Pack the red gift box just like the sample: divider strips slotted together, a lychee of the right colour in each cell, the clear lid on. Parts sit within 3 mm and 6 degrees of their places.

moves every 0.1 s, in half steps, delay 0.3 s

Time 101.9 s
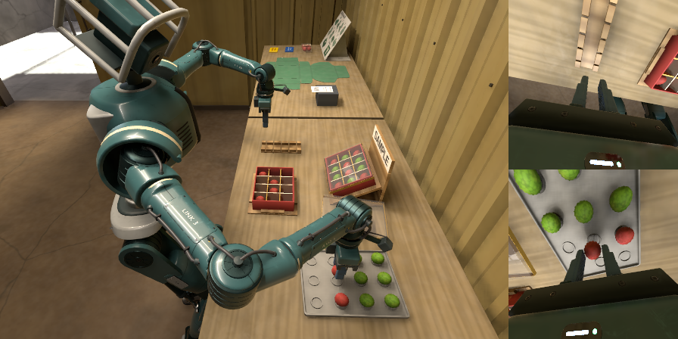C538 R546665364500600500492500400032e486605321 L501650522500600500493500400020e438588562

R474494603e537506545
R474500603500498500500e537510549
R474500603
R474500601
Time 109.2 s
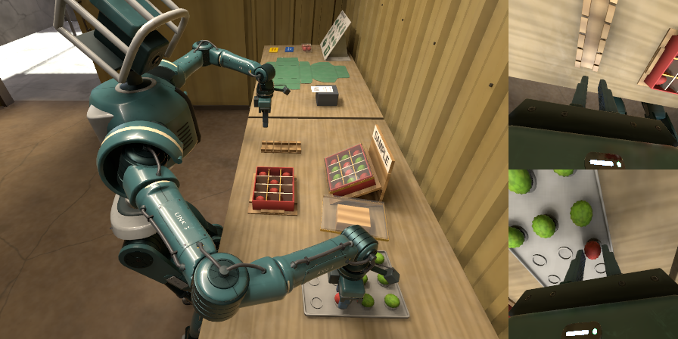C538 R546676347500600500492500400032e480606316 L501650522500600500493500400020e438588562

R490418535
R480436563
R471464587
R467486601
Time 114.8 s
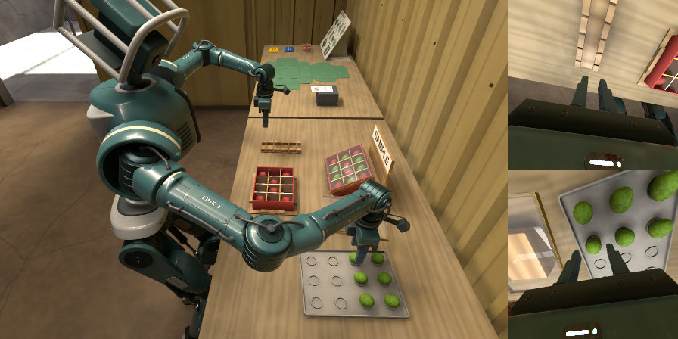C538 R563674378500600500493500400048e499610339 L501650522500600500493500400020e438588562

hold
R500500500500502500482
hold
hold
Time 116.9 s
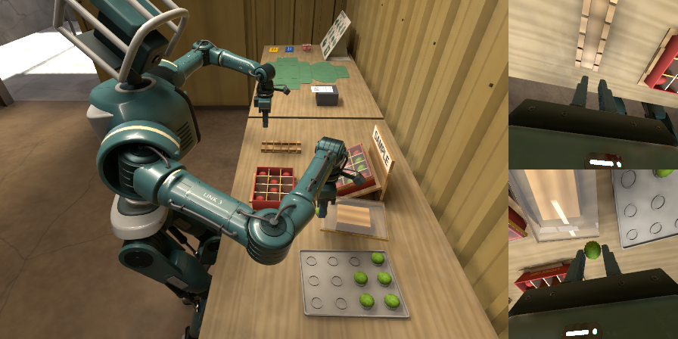C538 R537657409500600500492500400032e502608344 L501650522500600500493500400020e438588562

R429500586
R429500586
R427500587
R428500588500500500500
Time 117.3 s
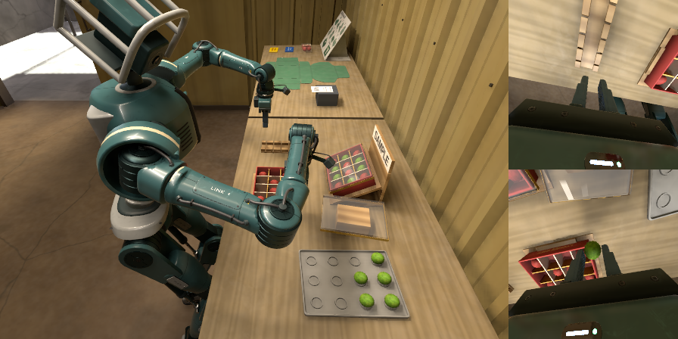C538 R521657428500600500493500400032e506610357 L501650522500600500493500400020e438588562

R431504587
R435514580
R449534558
R469552535e490522533
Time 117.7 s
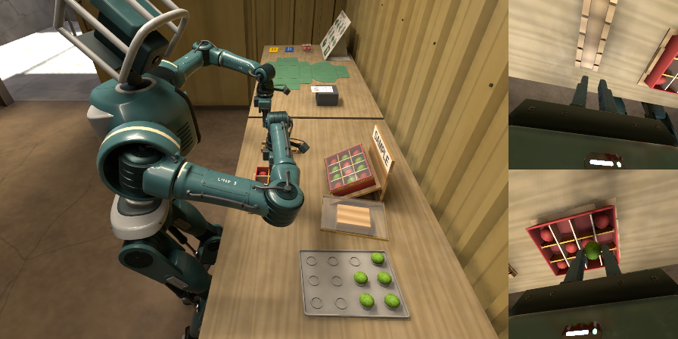C538 R506658447500600500493500400032e508613375 L501650522500600500493500400020e438588562

R488554514e491520511
R497544505e494516500
R500526500e497512497
hold
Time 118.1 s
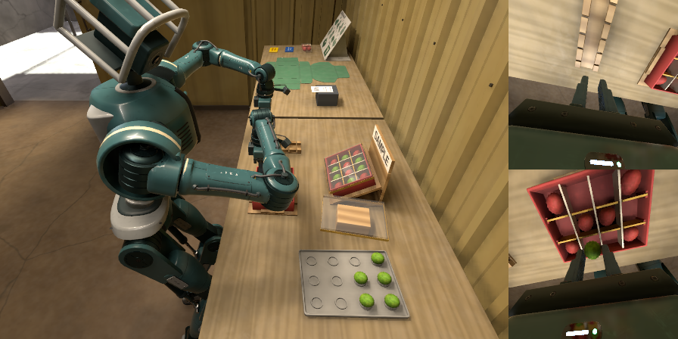C538 R496666458500600500492500400032e506617384 L501650522500600500493500400020e438588562

hold
hold
R501498502
R501500502500500500510
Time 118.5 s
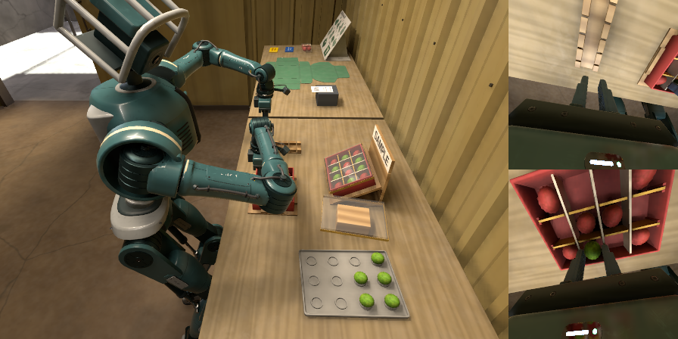C538 R496670458500600500492500400032e505619383 L501650522500600500493500400020e438588562

R501500502
hold
hold
R500496500
R502478499
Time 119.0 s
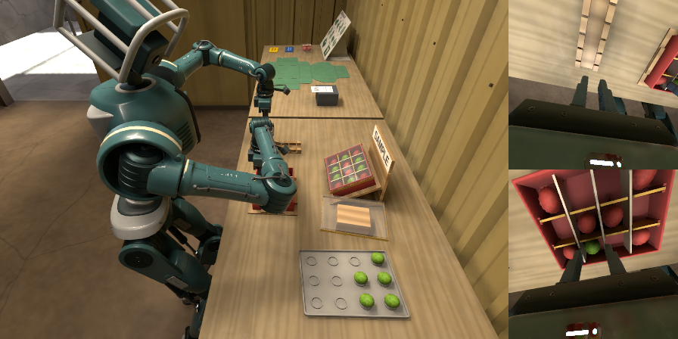C538 R496670458500600500492500400042e505619384 L501650522500600500493500400020e438588562

R504456494
R520444470
R539446443
R555466422
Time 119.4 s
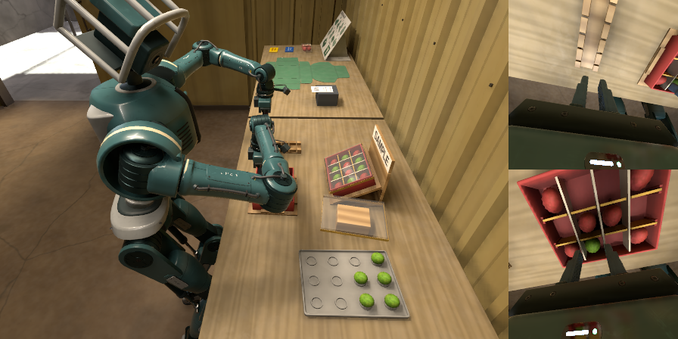C538 R497666458500600500493500400042e506616383 L501650522500600500493500400020e438588562

R560488411
R562498406
R563500408500500500503
R563500408e484482417
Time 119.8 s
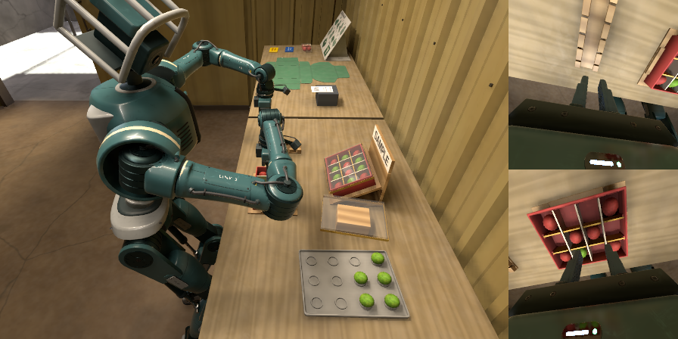C538 R507658442500600500492500400042e507612368 L501650522500600500493499400020e438588562

R563502408
R563500408
R561500409
R563500408
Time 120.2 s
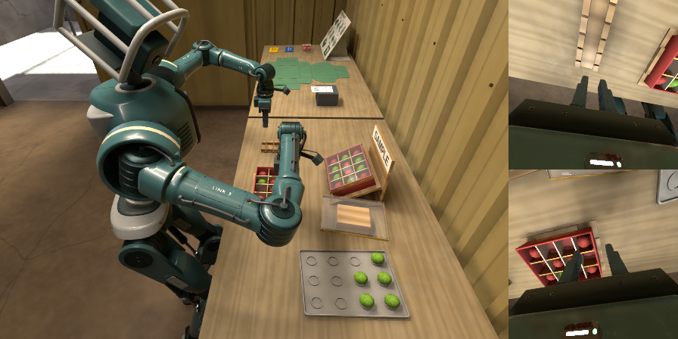C538 R521658422501600500493500400045e504609349 L501650522500600499493499400020e438588562

R563502408
R563502408
R563500408500500500500
R563498408e484484471
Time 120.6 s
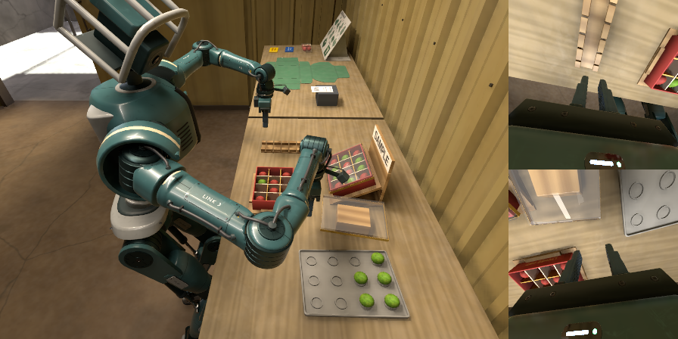C538 R534658403500600500493500400045e498607337 L501650522500600500493499400020e438588562

R563500408500500500503e486482475
R562500406
R563504408
R557518416
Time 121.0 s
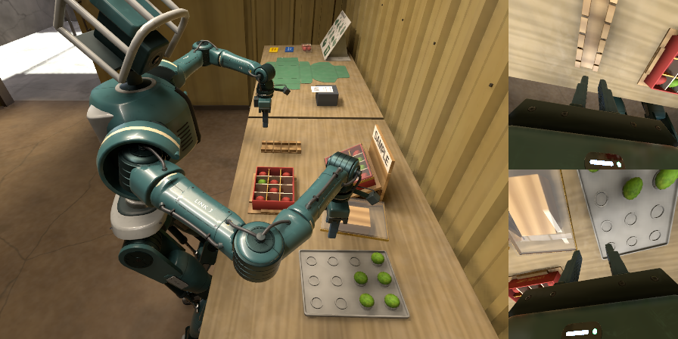C538 R548658383500600500493500400048e494604330 L501650522500600500493500400020e438588562

R549536430
R531550454
R513550481
R503532497
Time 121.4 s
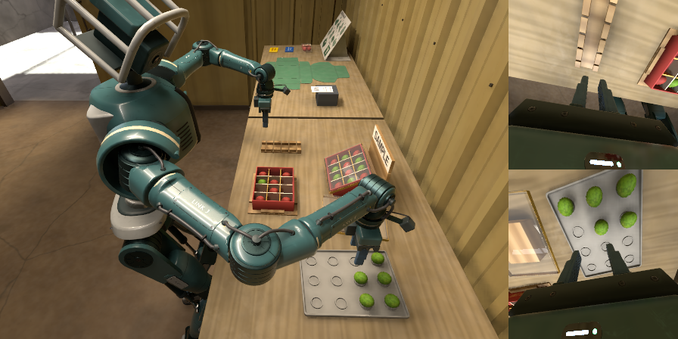C538 R560662365500600501493501400048e494605330 L501650522500600500493500400020e438588562

hold
hold
hold
hold
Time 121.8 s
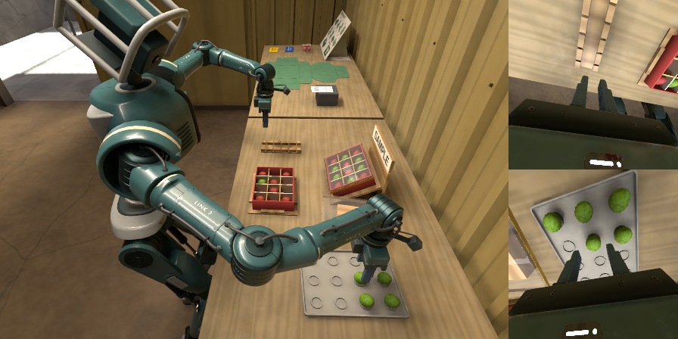C538 R562669362500600500493500400048e494607331 L501650522500600500493500400020e438588562

R500516500
R499530498
R499538498
R500532500
R500520500
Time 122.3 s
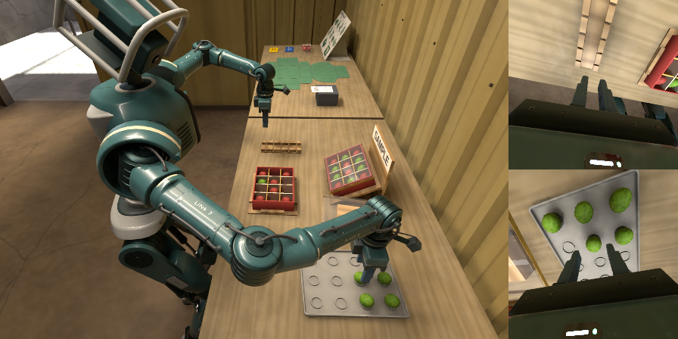C538 R562672362500600500493500400048e494609331 L501650522500600500493500400020e438588562

R500506500500502500500
hold
R500500500500500500482
hold
